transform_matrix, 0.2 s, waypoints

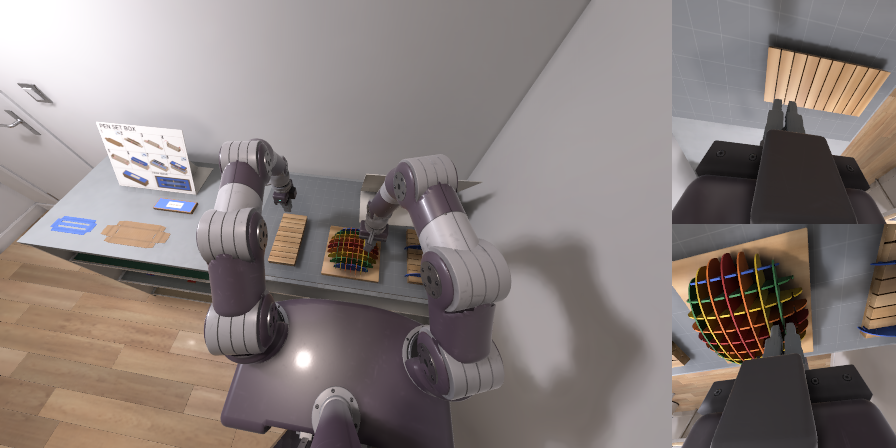R 429 -58 109, 0 0 -100, -1 -100 0, 9. L 535 286 136, 1 1 -100, -100 1 -1, 8. Base. Camera 13 12 866, 54 8 -84, 15 -99 0
right matrix: 1.000 -0.015 -0.003 0.429 -0.015 -1.000 0.002 -0.058 -0.003 -0.002 -1.000 0.109; gripper: 0.009
left matrix: -0.007 -1.000 0.005 0.535 -1.000 0.007 0.010 0.286 -0.010 -0.005 -1.000 0.136; gripper: 0.008
base: 0.000 0.000 0.000

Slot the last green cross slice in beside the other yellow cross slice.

right matrix: 1.000 -0.004 -0.005 0.429 -0.004 -1.000 -0.002 -0.058 -0.005 0.002 -1.000 0.109
left matrix: -0.007 -1.000 0.008 0.535 -1.000 0.007 0.009 0.286 -0.009 -0.008 -1.000 0.136; gripper: 0.009
